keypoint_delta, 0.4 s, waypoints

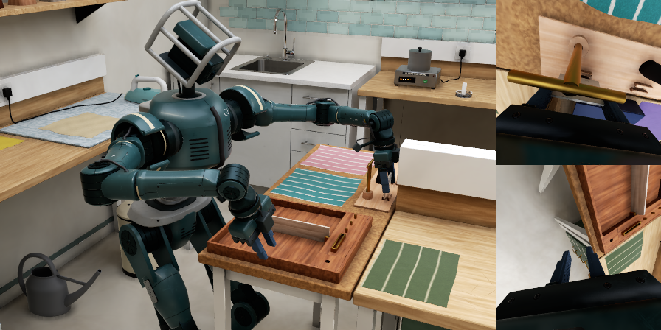R 40 637 1113, 34 90 27, 51 -42 75, 29. L 447 701 1627, 18 98 -9, 43 0 90, 79. Base. Camera 1642, 0 36 93, 100 0 0

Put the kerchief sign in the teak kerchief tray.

R500500500 L426467379496500492505500510 B500500500
